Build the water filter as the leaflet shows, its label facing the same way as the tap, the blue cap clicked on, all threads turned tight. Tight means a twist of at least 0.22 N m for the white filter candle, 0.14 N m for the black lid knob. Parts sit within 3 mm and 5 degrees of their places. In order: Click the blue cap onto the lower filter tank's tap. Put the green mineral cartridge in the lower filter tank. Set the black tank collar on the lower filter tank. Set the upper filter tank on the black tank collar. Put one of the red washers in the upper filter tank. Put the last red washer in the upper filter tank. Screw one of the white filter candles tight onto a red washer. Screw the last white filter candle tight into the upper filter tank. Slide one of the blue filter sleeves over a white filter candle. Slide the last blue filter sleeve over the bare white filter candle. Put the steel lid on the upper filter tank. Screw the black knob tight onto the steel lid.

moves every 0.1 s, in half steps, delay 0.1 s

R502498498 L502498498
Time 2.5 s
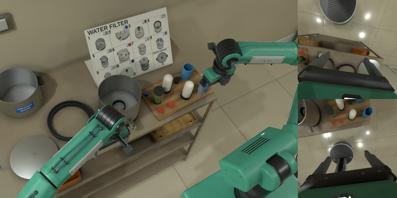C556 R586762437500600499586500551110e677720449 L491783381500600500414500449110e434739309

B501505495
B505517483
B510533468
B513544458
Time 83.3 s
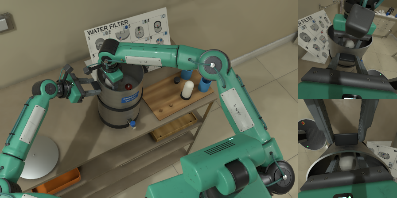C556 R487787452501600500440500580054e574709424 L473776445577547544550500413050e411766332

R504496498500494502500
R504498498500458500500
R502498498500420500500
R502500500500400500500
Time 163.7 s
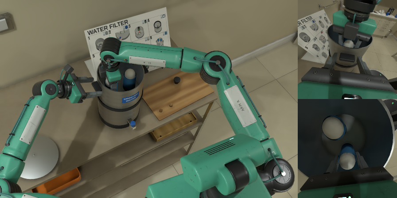C556 R487785452500600500534500406062e580723433 L474777445577547544550500413070e410766332

hold
R504484498 L495490493
R504460498 L478480484
R502436498 L466476478500500502500
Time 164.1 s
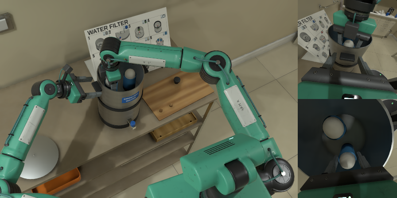C556 R487784452500600500534500406061e580723433 L472776444577547544550500413070e410766331

R502418496 L464482476497500506500
R502420496500500502500 L463496472493500513460
R504440498497498508500 L452514463487500525460
R508458503494496517511 L442534456483500530468
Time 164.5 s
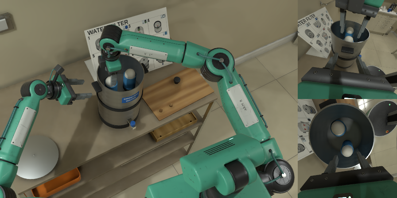C556 R487768452499600500534500406061e579716431 L463774439573553543550500414049e409763327

R514462505489496527500e550496521 L435550449481500532500
R525466513487496533500 L433564445480500534500
R540472520486494535500 L432572443480500536500
R554486526486494535500 L432576441480500534500
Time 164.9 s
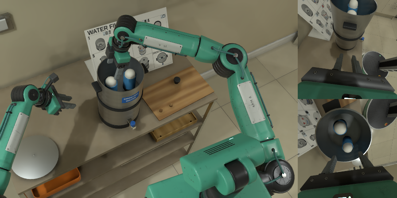C556 R489761453482598493537500407072e591715435 L451784429560572535550500414028e407759319

R563494533486494535500 L432578441483500532500
R567498535484494535500 L432580441483500532500e497496474
R567500535484494535500 L430580440480500534500e497492474
R567506533484494535500 L432578443480500534500
